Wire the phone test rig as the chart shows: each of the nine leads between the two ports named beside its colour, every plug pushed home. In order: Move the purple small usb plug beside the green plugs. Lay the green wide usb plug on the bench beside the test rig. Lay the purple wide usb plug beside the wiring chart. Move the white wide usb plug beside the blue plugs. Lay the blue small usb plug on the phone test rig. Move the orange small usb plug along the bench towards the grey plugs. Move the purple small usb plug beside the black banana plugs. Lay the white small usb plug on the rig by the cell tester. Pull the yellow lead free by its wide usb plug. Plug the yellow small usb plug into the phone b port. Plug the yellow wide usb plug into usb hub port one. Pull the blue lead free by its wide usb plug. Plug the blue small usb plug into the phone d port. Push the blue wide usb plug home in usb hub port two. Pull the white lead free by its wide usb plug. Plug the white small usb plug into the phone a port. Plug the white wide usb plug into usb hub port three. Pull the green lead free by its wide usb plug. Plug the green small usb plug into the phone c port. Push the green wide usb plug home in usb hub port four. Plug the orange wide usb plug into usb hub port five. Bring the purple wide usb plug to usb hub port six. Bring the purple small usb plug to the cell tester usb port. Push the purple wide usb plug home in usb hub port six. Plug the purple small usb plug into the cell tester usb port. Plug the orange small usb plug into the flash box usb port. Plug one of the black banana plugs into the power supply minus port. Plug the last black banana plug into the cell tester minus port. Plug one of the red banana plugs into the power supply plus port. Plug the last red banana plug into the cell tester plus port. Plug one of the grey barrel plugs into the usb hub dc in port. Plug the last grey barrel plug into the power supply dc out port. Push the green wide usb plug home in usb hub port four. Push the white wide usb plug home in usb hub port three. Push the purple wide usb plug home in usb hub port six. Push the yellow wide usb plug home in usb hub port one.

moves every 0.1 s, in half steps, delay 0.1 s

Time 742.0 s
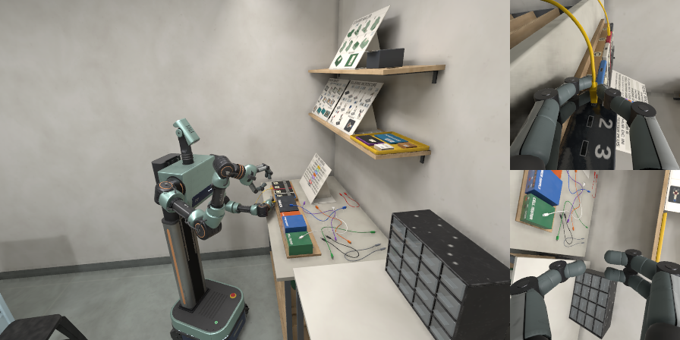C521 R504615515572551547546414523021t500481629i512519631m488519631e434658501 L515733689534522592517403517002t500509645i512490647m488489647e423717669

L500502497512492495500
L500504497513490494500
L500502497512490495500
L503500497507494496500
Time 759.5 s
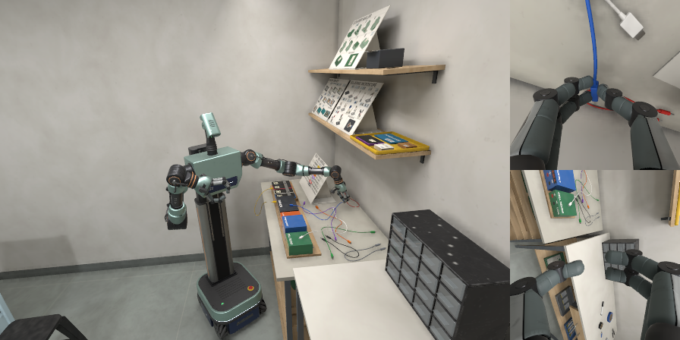C521 R458627513583553518555417495024t500479629i512520631m488520631e389666533 L641726666531595507461506592003t500510645i512490646m488490647e547670690

L518430500531484490500t500486494m500512495
L513432500533484486500t500484492i500512495m500513494
L509432498533486483500t500482491i500514494m500515493
L507434499533488480500
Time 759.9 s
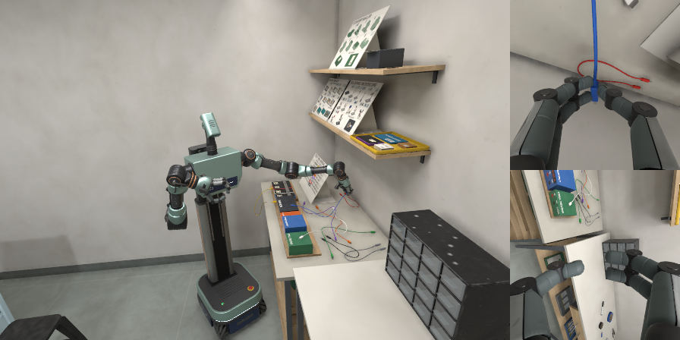C521 R458627512583553518555417495024t500479629i512520631m488520631e389666533 L645712667536588531451490586003t500510645i512490646m488490647e550668679

L507432502532490479500
L508428501530494477500t500483492i500513495m500514494
L506424501526500475500t500485493i500511495m500513495
L504420502524506475500t500483492i500513495m500514494
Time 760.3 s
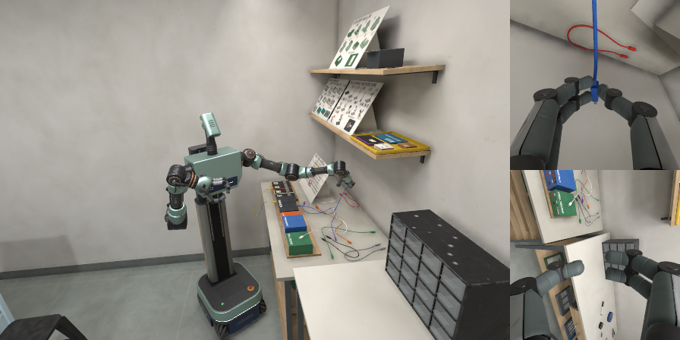C521 R458627513583553518555417495024t500479629i512520631m488520631e389666533 L648697667546573551444480580003t500510645i512490646m488490647e550669672

L501418504521512475500t500487494i500510496m500511495
L498416504516516476500
L495416504512518477500t500486493i500511495m500512495
L494416502512520480500t500487494i500510496m500511495
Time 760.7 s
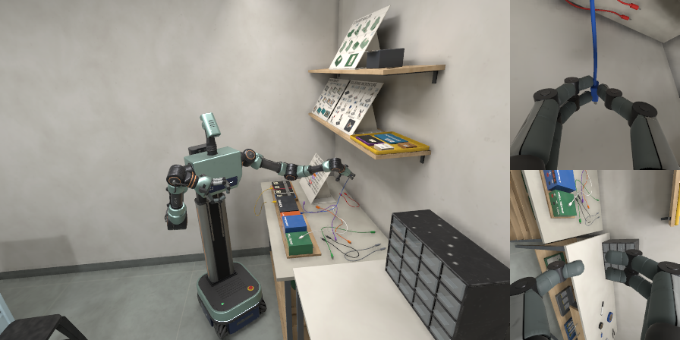C521 R458627513583553518555417495024t500479629i512520631m488520631e389666533 L649680668562556555447479582003t500510645i512490647m488490647e549671677

L494420499512520483500
L494426499508516485500
L494432499507512486500
L496438501507510486500
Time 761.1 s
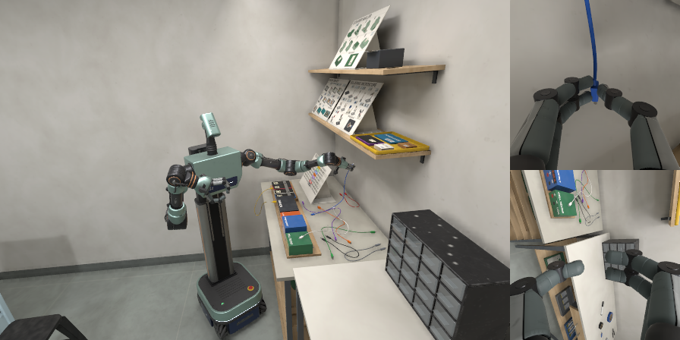C521 R458627513583553518555417495024t500479629i512520631m488520631e389666533 L648664667575544549456479587003t500510645i512490647m488490647e549667687

L496444501507508489500
L496450501505506491500
L494454499505506491500
L494460499505504491500
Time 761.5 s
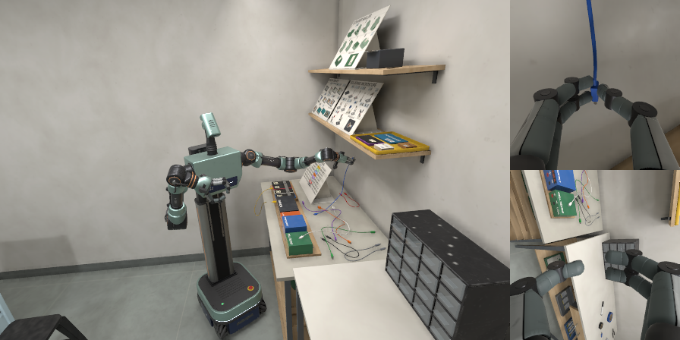C521 R458627513583553518555417495024t500479629i512520631m488520631e389666533 L648652667581535547459478588003t500510645i512490647m488490647e549663692

L496468501505502493500
L496472501505500493500
L496478501503500495500
L497484500502500496500
